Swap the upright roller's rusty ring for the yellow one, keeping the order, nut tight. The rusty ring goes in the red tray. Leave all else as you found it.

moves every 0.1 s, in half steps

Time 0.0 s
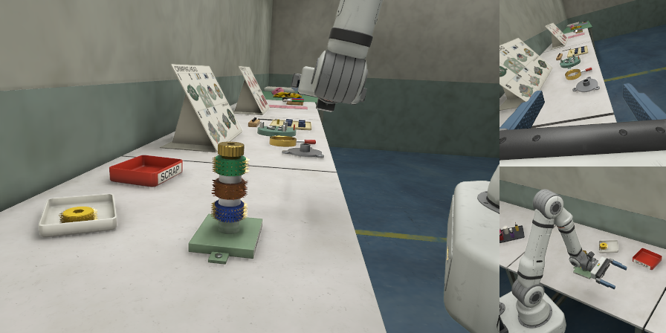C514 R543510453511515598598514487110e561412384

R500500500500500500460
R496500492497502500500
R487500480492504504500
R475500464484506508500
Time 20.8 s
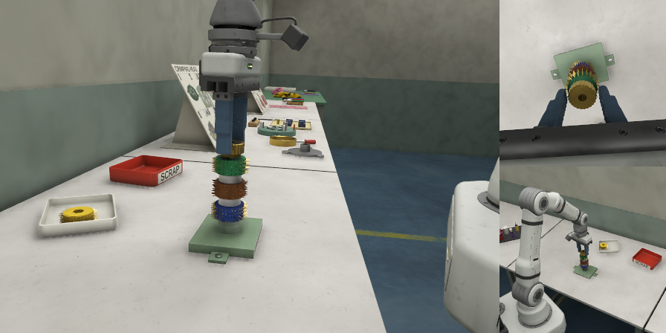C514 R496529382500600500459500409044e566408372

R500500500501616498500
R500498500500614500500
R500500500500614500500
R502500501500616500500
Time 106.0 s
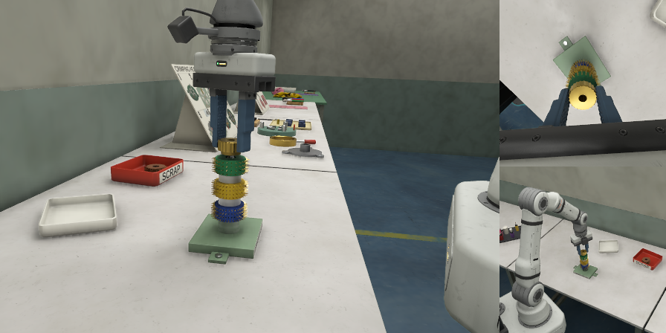C514 R496528382500600500427500568036e566408371

R500500500500614500500
R500500500500596500500
R500500500498572499500
R500500500498540499500
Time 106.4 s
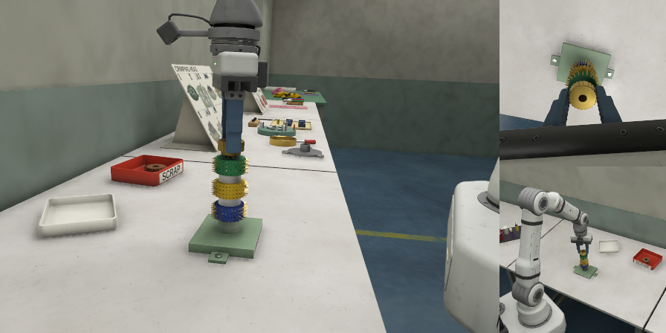C514 R496528382500600500486500599036e566408371

R500500500500516500500
hold
hold
R500500500500500500510
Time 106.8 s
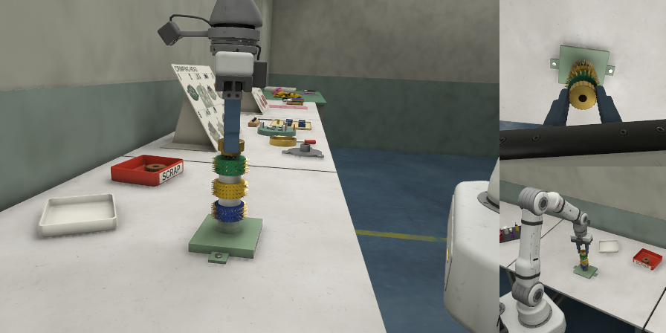C514 R496528382500600500493500600036e566408371

R500500500498500499509
hold
hold
R500500500502492501500
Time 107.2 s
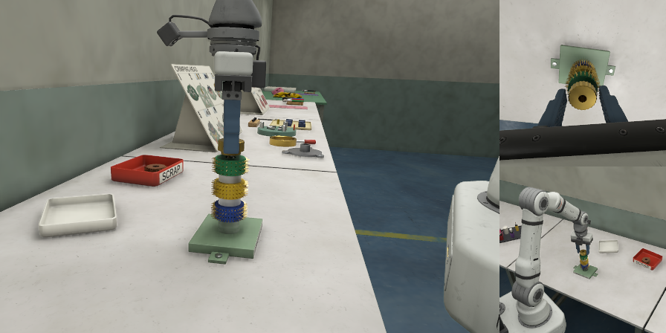C514 R496528382500600500492500600045e566408372

R500500500502458501500
R500500500500420500500
R500498500498396499500
R500498500500388500500
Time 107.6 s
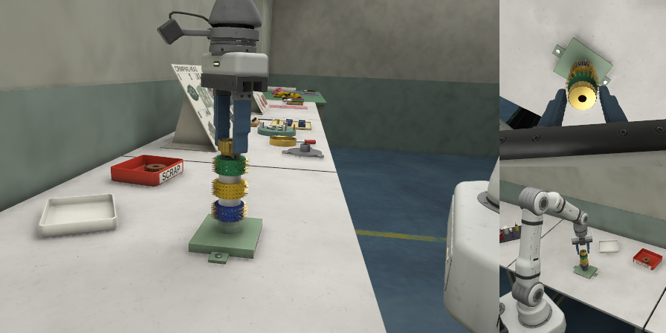C514 R496528382500600500441500581045e566408371

R500500500499386502500
R501500498499384502500
R500500500500384500500
R500500500500384500500
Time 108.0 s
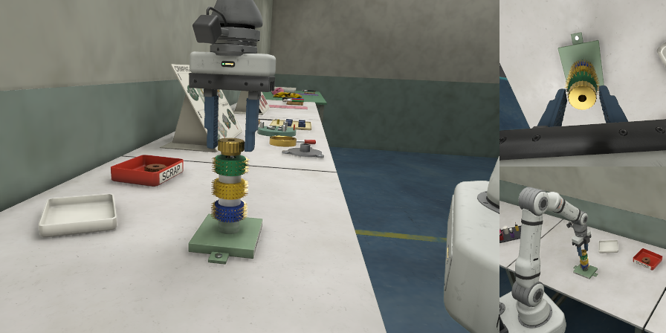C514 R496528382500600500401500513045e566408371

R500500500500384500500
R500500500500384500500
R500498500500386500500
R500498500500386500500
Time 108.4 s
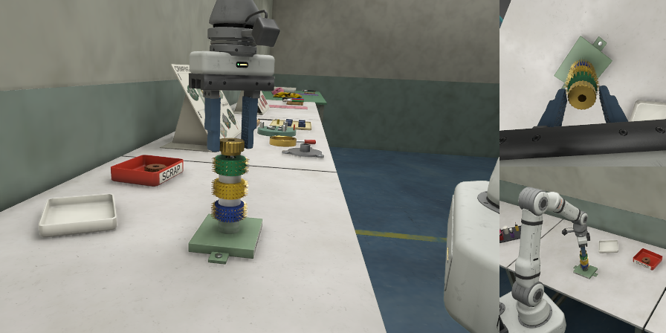C514 R496528382500600500422500438045e566408371

R500500500500384500500
R500500500500384500500
R501500498500384500500
R500498500500384500500
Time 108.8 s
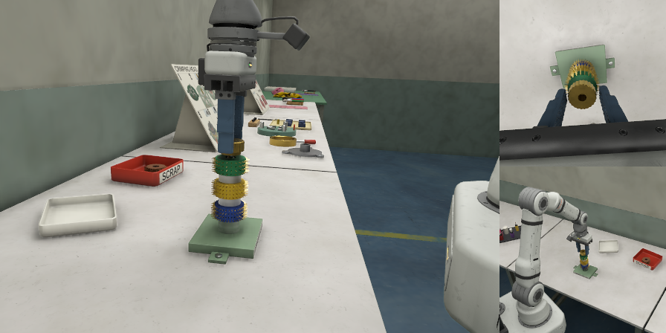C514 R496528382500600500491500400045e566408371

R502500501500384500500
R500500500500386500500
R500500500500386500500
R500498500500384500500
